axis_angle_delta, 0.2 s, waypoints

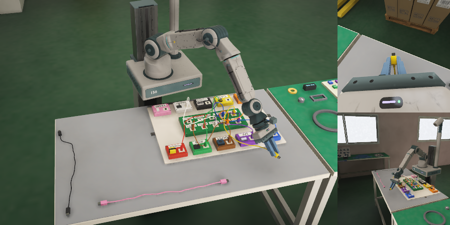R 767 282 106, 64 24 -73, 35 -94 1, 15. Base. Camera 1667 -583 1241, -73 29 -62, 37 93 0

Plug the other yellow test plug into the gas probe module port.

position: -0.8 -0.2 1.2; rotation: -0.25 0.69 0.68 2.7; gripper: 0.0
base: 0.0 0.0 0.0
